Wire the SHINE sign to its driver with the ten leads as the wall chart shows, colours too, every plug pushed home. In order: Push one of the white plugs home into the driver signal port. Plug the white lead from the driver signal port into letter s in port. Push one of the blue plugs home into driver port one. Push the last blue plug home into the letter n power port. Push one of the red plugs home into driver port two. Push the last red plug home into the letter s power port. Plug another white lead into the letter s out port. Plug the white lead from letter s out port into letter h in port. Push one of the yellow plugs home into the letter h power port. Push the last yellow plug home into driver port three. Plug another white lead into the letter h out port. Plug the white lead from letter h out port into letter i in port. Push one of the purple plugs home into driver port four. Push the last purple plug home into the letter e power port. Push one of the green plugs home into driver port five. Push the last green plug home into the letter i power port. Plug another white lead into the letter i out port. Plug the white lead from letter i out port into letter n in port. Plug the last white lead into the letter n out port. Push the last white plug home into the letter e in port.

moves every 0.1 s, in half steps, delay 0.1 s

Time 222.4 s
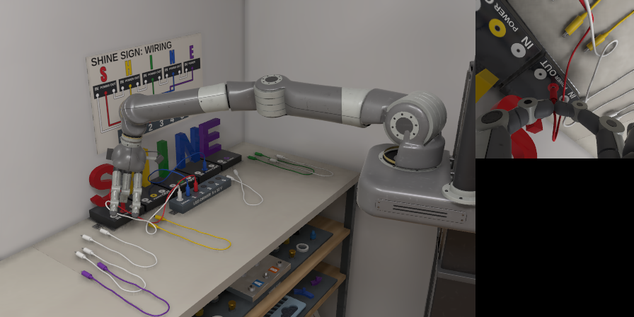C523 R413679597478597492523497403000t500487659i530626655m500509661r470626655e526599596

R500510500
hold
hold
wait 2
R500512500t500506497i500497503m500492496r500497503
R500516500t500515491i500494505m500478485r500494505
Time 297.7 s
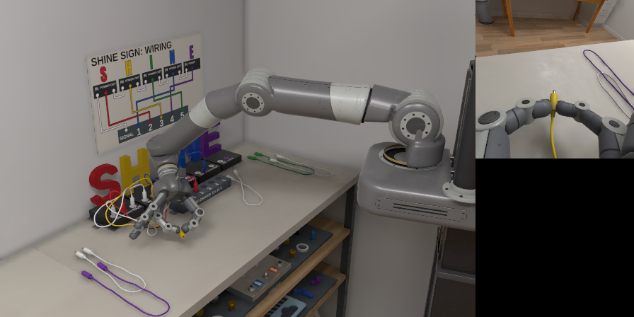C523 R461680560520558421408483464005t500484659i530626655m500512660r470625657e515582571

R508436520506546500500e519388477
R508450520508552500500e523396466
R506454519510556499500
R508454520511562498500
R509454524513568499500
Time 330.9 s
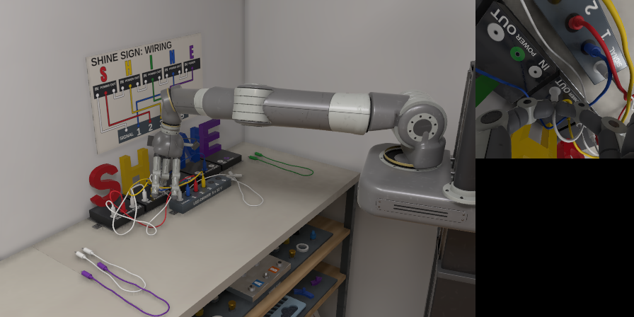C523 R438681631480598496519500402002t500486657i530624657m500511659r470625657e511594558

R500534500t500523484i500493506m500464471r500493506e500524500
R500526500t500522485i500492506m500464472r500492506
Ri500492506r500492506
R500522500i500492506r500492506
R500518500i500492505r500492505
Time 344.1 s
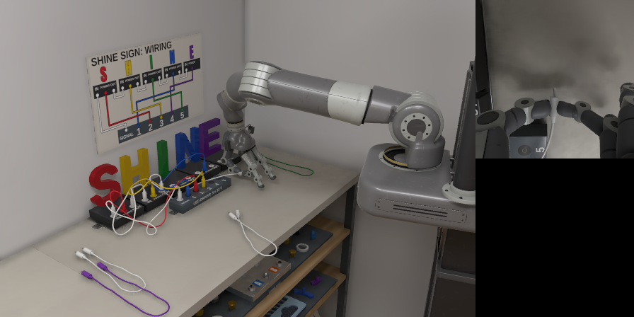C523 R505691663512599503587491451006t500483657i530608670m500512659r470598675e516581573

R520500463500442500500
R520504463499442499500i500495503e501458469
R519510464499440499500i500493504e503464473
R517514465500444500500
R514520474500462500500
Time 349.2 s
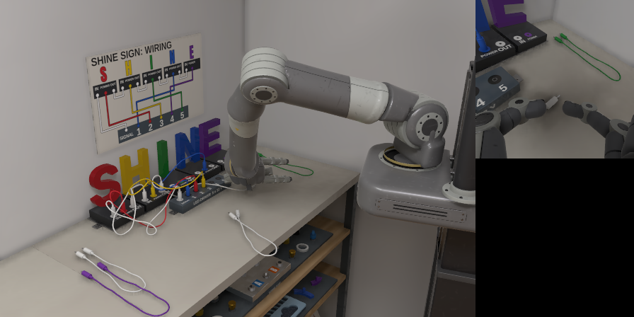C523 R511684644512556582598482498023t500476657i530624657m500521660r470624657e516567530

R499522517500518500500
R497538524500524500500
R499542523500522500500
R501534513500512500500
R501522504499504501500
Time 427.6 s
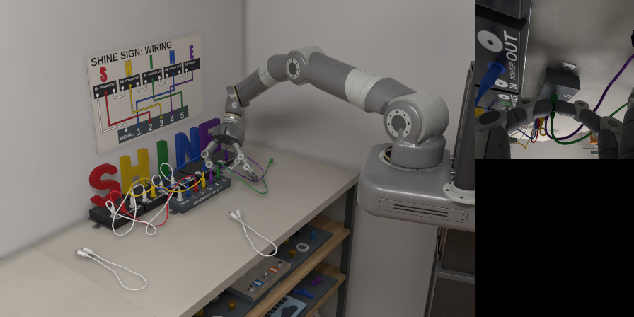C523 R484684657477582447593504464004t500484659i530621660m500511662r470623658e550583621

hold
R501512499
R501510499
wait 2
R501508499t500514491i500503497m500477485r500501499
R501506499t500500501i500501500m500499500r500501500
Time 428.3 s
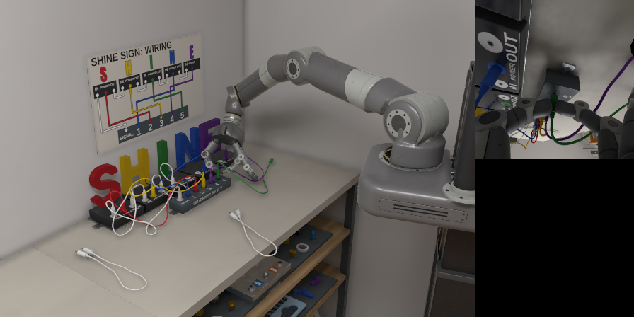C523 R484684657476582447593504464004t500484659i530621660m500511662r470623658e550583621

R501504499t500498500m500501500
R500502500t500497500i500501499m500503500r500501500
R499498499t500496499i500499501m500505500
R499496499503500497500t500493499i500501500m500509499
R499488496520502490500t500496499i500502498m500507499r500501499
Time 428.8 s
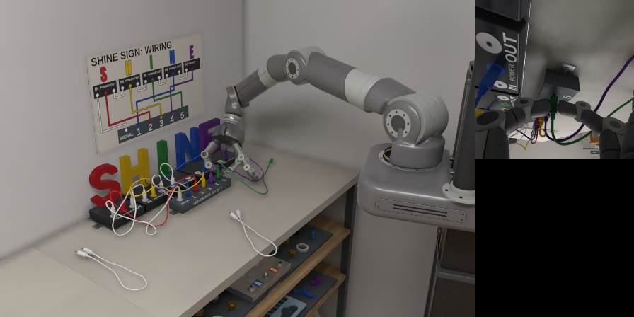C523 R484684657478582448593503464013t500479659i530621660m500515661r470621660e550582620

R496480493538502482500t500498499i500503497e470396446
R495474488546500477500t500501499r500505496e461392425
R495476491545500478500i500505496m500500499
R496486498529500487500
R500496500510500493500r500501499
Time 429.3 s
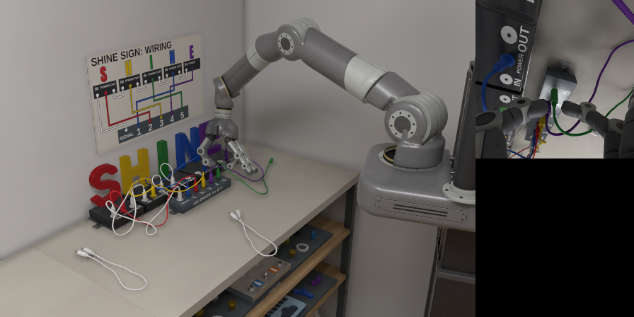C523 R483680655491597480593501464018t500478658i530623659m500519660r470625657e541560604

hold
hold
hold
hold
R499498499
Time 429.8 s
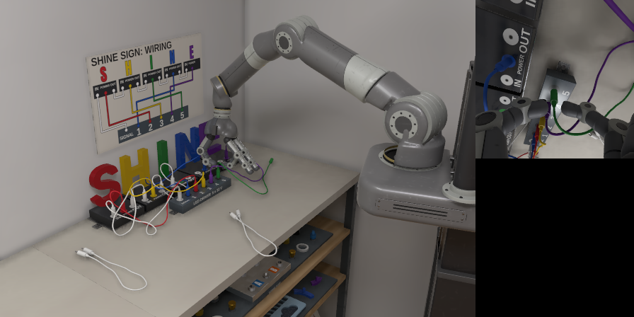C523 R484680656493598480593500464018t500478658i530625657m500519660r470625657e541560604

hold
hold
hold
hold
R500500500501500501500t500505500m500495500
R503500500
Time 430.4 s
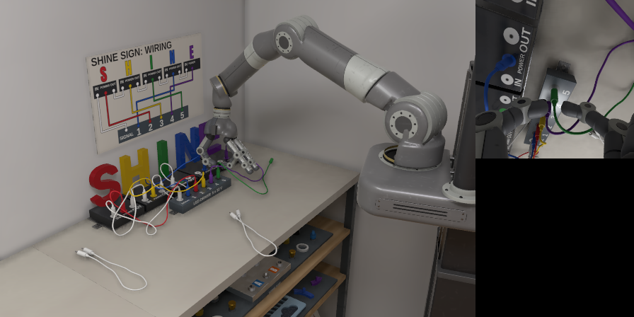C523 R484680656492598480593500464017t500479658i530625657m500519660r470625657e541559603

hold
Rt500504500m500495500
R499504501t500503500m500495500
R499508501t500504500
R500512500501500499500t500504500m500495500
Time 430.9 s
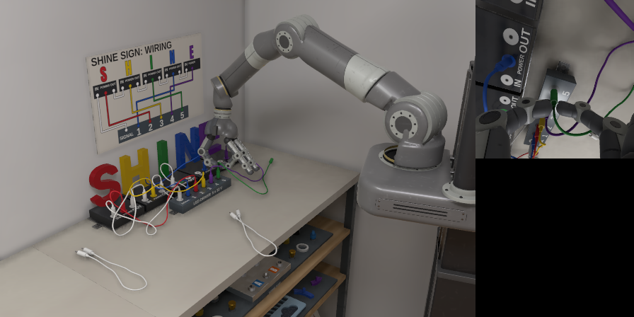C523 R484680656492598481593500464003t500485658i530625657m500511660r470625657e541560604

R500516500t500504500m500496500
R499518499t500500499m500499500
R501524499t500508495i500497502m500485491r500497503
R503530497t500517489i500494505m500473481r500493506
R502534496t500523484i500493506m500465472r500493506
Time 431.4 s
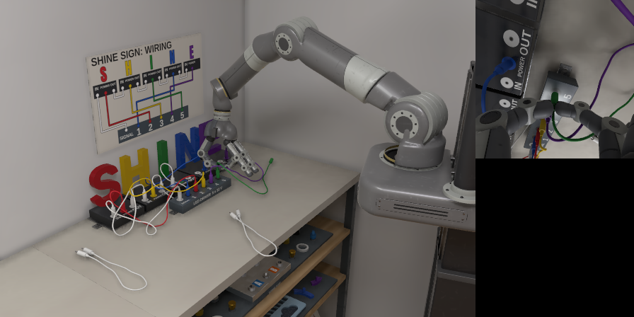C523 R484682656492598482593501464001t500486657i530622659m500510659r470622659e540561604

R503530494i500492506r500492506
Ri500492506r500492506
R502520496i500492506r500492506
R502516496i500492505r500492505
Ri500492505r500492505
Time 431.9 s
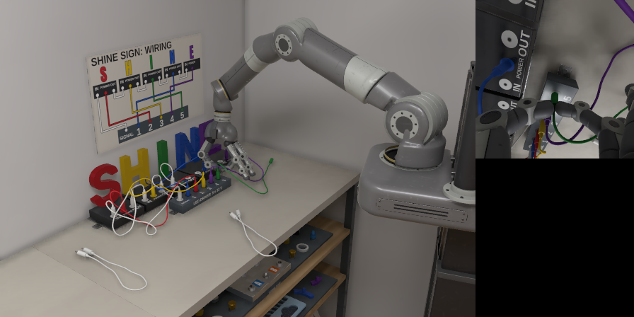C523 R484683656492598482593501464001t500486657i530610668m500511659r470610668e540561604

Ri500492505r500492505
Ri500492505r500492505
Ri500492504
Ri500495502r500497501
R502512496t500515490i500504497m500474482r500505497
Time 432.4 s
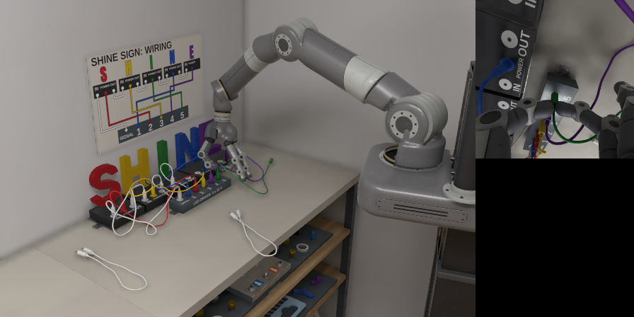C523 R484683656492598482593501464001t500486657i530598675m500511659r470600675e540561604

R502510496t500501498i500516490m500493495r500517489
R502506496t500491502i500517490m500509501r500520486
R502502496t500489502i500516489m500512501r500519486
Rt500488503i500512491m500514503
R500494500t500493501i500509492m500507501
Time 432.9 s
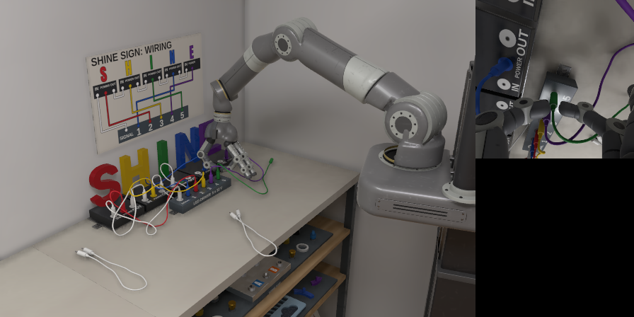C523 R484683656492598481593500464020t500478658i530619662m500520660r470624658e540561603

R503472503t500498500i500506495m500502500
R504444507
R513416515503498500500t500501500m500499500
R523396522506498500500
R534394531511498498500
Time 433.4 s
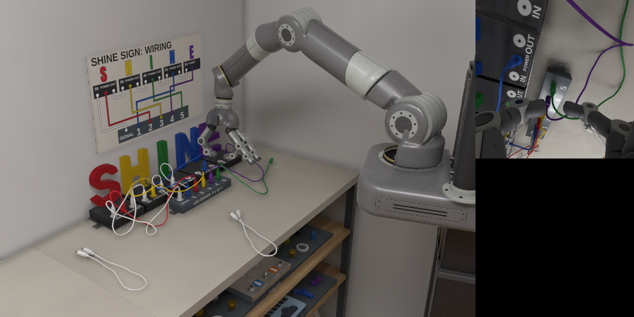C523 R487665659492598484594502465023t500476658i530625657m500522660r470624658e544550600

R544402539520496495500
R557418548530494491500e526432460
R570438556540492485500e518438451
R579468563552492477500e497452435
R582494566562492470500e471474424
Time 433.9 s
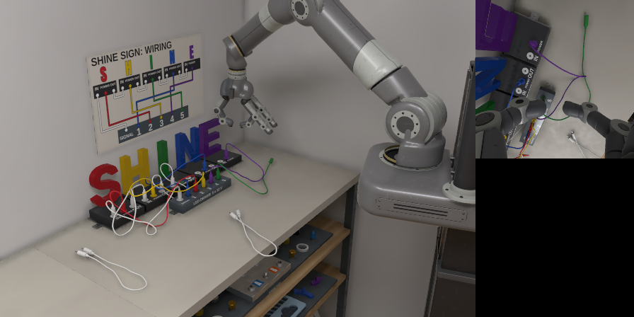C523 R504646674503599516596502471023t500476658i530625657m500522660r470624658e549533588

R574522560565490468500
R564542552562490467500
R550550543552492471500
R535550533541492476500e409586439
R527550527535494479500e416600447
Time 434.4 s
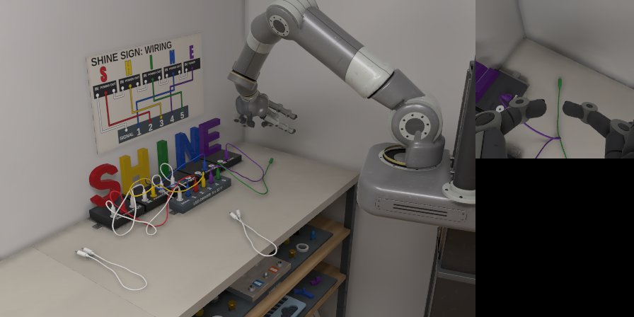C523 R521655689522576562597490478023t500476658i530625657m500522660r470624658e530544570

R529554525532494482500e418620445
R523564525526494484500e428630454
R519576524520496487500
R519580524516496491500
R515572516
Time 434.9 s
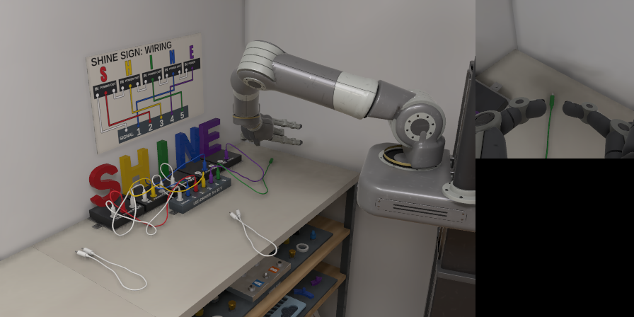C523 R527672696527558577596482479023t500476658i530625657m500522660r470624658e514576561

R507556510e486574494
R504530504501500499500e493544498
R500512500
hold
hold
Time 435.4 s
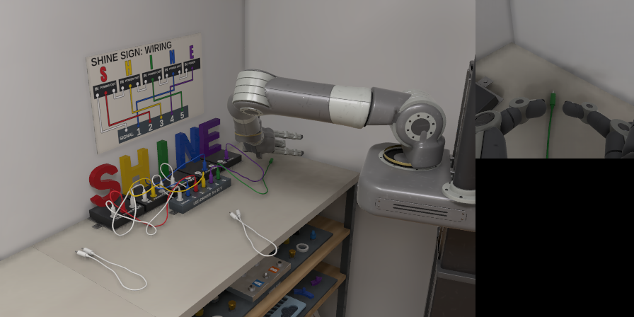C523 R528680697527556578596482479023t500476658i530625657m500522660r470624658e512586561

hold
hold
R501500501
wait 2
R503504503
R510522520
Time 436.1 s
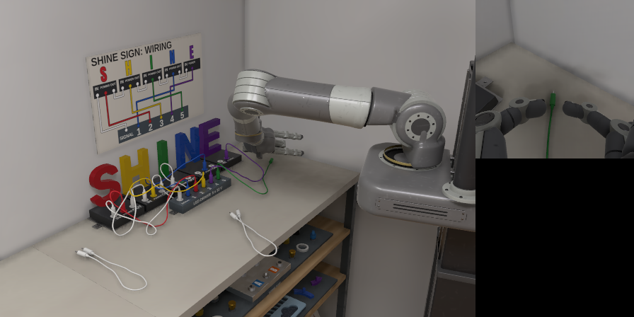C523 R528680698527556578596482479023t500476658i530625657m500522660r470624658e512587562

R518542538e504546534
R519552539e504560531
R514548528
R508536515500500500500
R504528507
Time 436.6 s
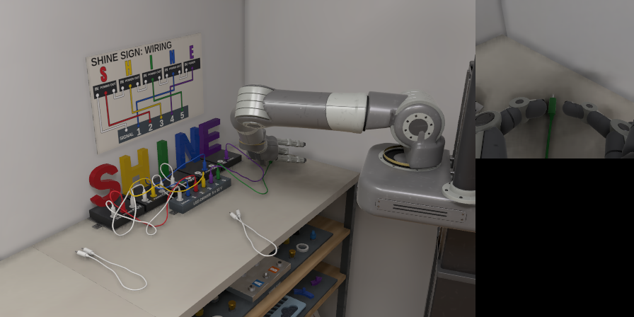C523 R532692706528556578596481479023t500476658i530625657m500522660r470624658e513599569

R501520501e500528497
R500512500e499526493
hold
hold
hold
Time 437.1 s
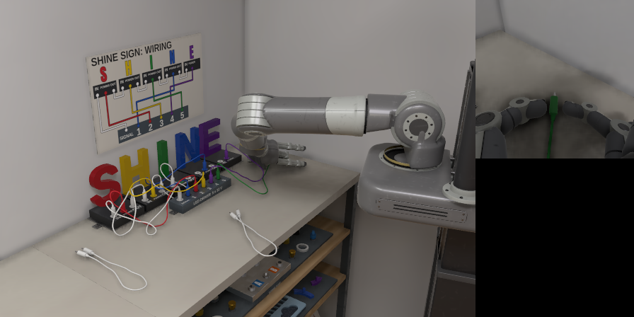C523 R532694706527556578596482479022t500476658i530625657m500522660r470624658e513603569

Rt500504500m500495500
hold
R501506499t500504500m500495500
Rt500504500m500495500
Rt500504500m500495500
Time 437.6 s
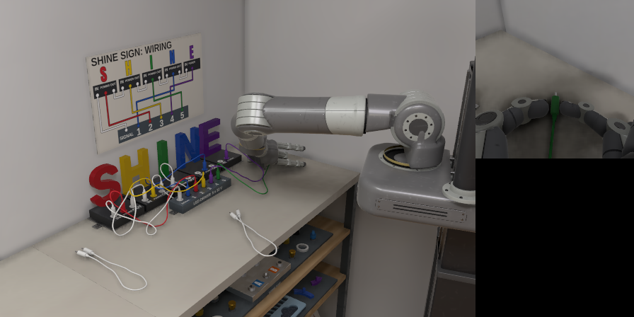C523 R532694706527556578596483479013t500480658i530625657m500516660r470624658e513603569

Rt500504500m500495500
Rt500504500m500495500
Rt500504500m500495500
Rt500505500m500499500
Rt500504497i500499501m500492495r500499500
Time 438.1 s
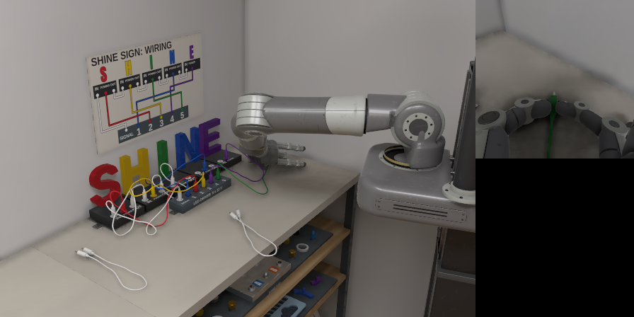C523 R532695706527556578596482479005t500483659i530625657m500511661r470624658e513603569

Rt500513491i500494505m500478485r500497503
Rt500520484i500493506m500467472r500494505
Rt500523483i500492506m500464469r500493506
Rt500524482i500492506m500463468r500491507
Ri500492506m500462468r500492506
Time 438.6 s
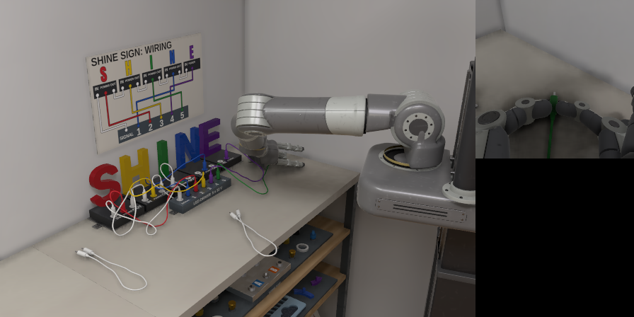C523 R532695706527556578596482479005t500483658i530616664m500512661r470616665e513603569

Ri500492505r500493505
Ri500492505
Ri500515488r500512489
Ri500516488r500518483
Ri500515489r500520482
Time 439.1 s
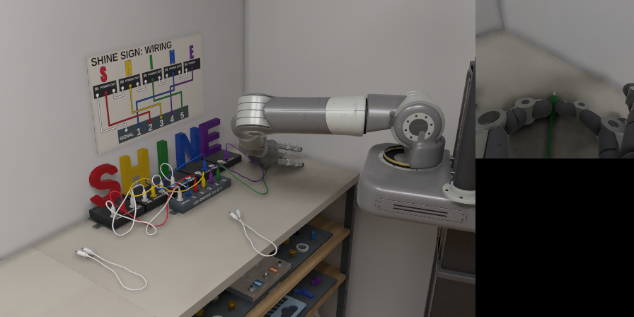C523 R532695706528556578596482479005t500483659i530620661m500511661r470621660e513603569

Ri500506495r500503498
Rr500494506
Rr500494506
hold
hold
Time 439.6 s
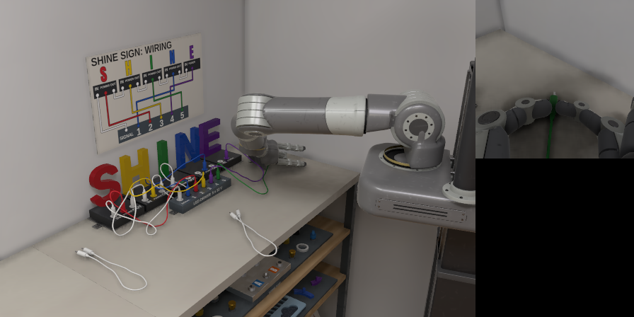C523 R532695706528556578596482479005t500483659i530623658m500511661r470624658e513603569

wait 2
R506482483
R510456464
R504426442e485442433
R495412426499502501500
R481410420494506503500
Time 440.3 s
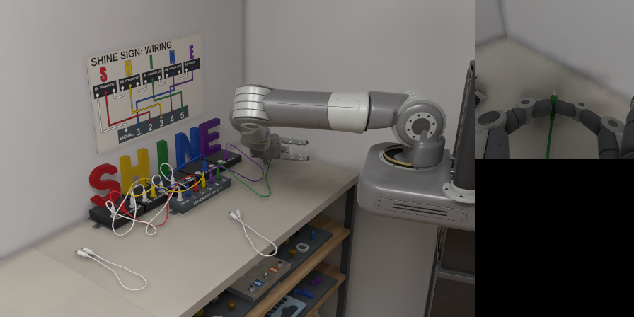C523 R533680694527557578596482479005t500483659i530623658m500511661r470624658e511590556

R471416418486514505500
R457422417476522509500
R447426418468528513500e533382489
R437432422464532517500
R428438425461534522500
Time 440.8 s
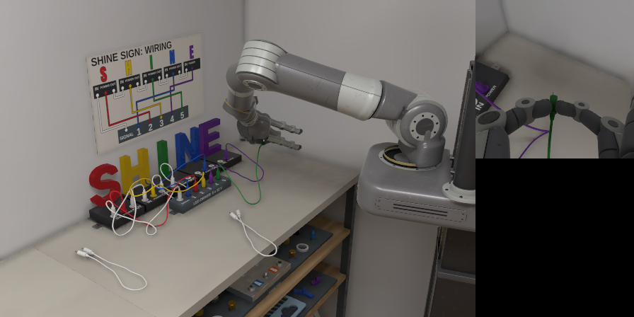C523 R521660671534575556592486464005t500483659i530623658m500511661r470624657e517561548

R423446427458536528500
R417452430458538531500
R412458434456538535500
R407466436456538540500
R402476440458540546500
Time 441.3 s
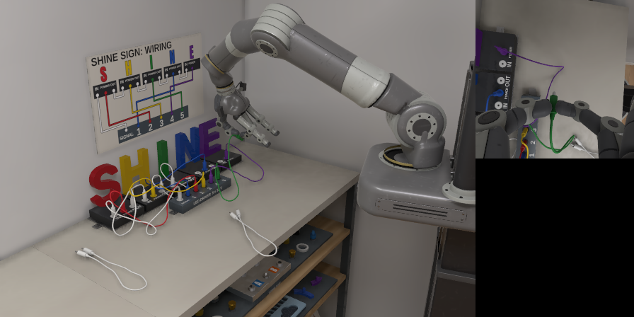C523 R498649651519597513578493438005t500483659i530623658m500511661r470624657e526546559

R401486444459540551500
R396498451461540555500
R393512463463540558500
R393532481470538560500
R400550500476534557500
